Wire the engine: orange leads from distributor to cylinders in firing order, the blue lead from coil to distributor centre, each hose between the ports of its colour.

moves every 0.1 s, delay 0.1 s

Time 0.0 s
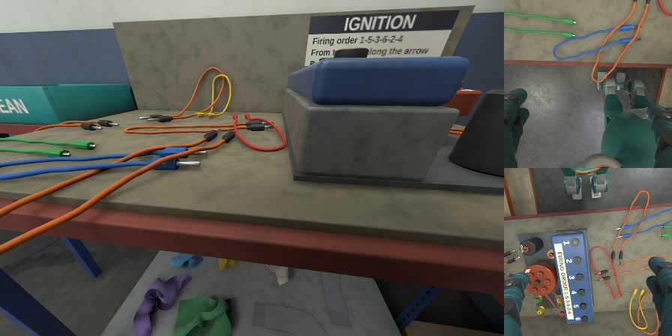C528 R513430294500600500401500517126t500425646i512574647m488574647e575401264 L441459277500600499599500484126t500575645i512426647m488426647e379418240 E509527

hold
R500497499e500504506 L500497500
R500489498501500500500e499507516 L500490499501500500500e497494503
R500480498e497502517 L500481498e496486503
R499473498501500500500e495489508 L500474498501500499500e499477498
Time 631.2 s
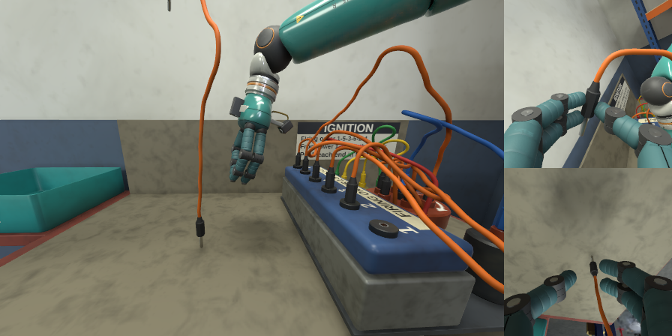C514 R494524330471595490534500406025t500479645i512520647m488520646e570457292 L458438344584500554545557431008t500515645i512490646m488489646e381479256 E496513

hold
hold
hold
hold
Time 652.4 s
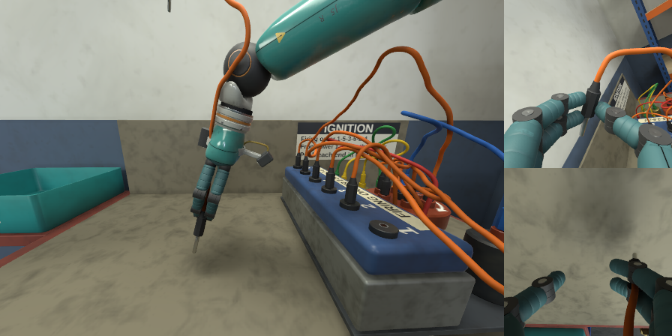C514 R482538324469595509496508400049t500466645i512532646m488532647e563455292 L458439344584500554545557431009t500515646i512490646m488489646e381479256 E496513

R516502497i500501500
R515502498
R513502498
R507501499i500500501
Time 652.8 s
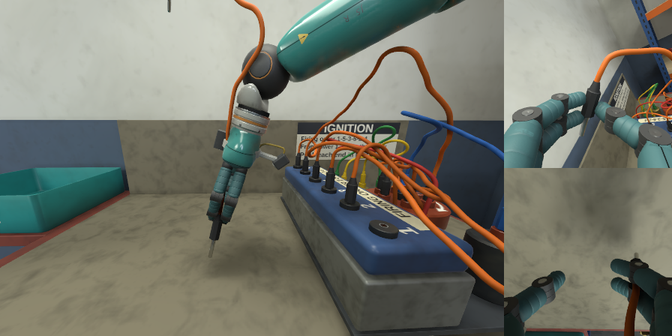C514 R488538324468595508496507400050t500466645i512533646m488533647e569454292 L458439344584500554545557431009t500515646i512490646m488489646e381479256 E496513

hold
Ri500500501
hold
hold
Rm500518500 Lt500489496i500506498m500507498
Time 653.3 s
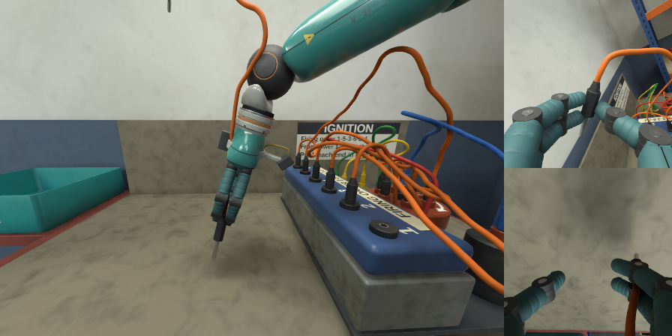C514 R489539323469595508496507400050t500466645i512533647m488533647e571454291 L458439344584500554545557431009t500515646i512490646m488489646e381479256 E496513

Rm500517500
Rm500518500
Rm500518498 Li500507497m500509497
Rm500514499 Lt500490496m500508497
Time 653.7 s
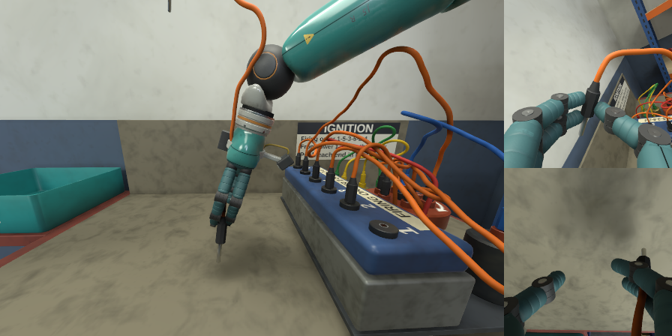C514 R489539323469595508496507400057t500466645i512533647m488548647e571454292 L458439344584500554545557431009t500515646i512490647m488488647e381479256 E496513

Rm500507501
Rm500501502
Rm500500502
Rm500502501
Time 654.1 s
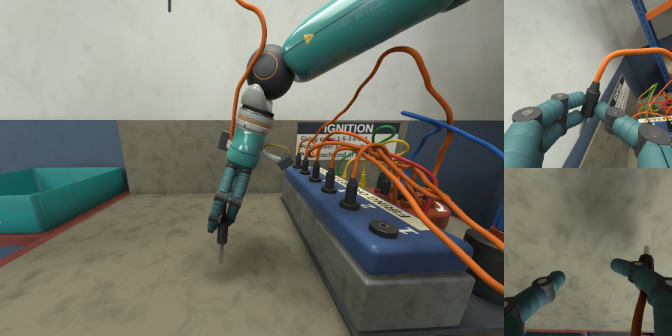C514 R489539323469595508496507400063t500466645i512533647m488560647e571454292 L458439344584500554545557431009t500515646i512490647m488488647e381479256 E496513

Rm500504501
Rm500505500
Rm500505500
Rm500506499
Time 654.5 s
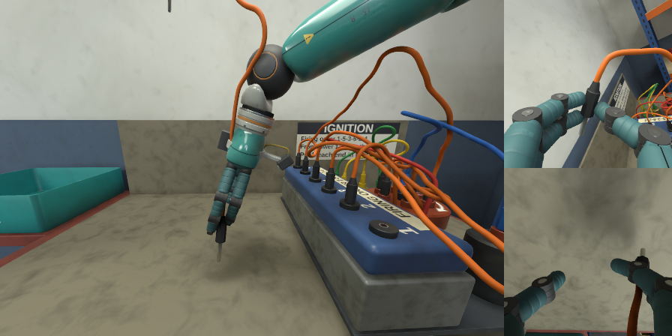C514 R489539323469595508496507400065t500466645i512533647m488564649e571454292 L458439344584500554545557431009t500515646i512490647m488488647e381479256 E496513

Rm500507499 Lm500509496
Rm500507498 Lt500488495i500508497m500510496
Lt500487494i500509496m500511495
Rm500503499 Lt500486494i500510496
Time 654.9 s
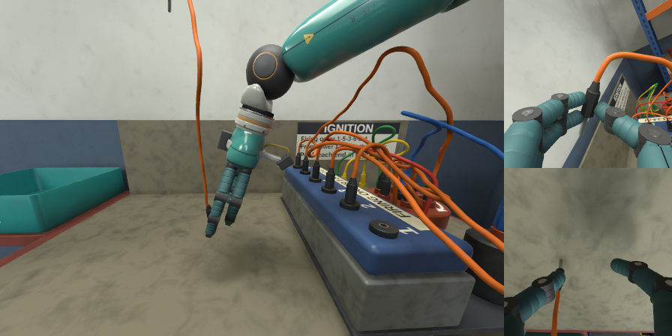C514 R489539323469595508496507400069t500466645i512533647m488571648e571454291 L458439344584500554545557431009t500515646i512490647m488488646e381479256 E496513

Rt500504500i500494499m500496499
Rt500511500i500488499m500488500
Rt500511500m500488500
Rt500504500i500495500m500488500
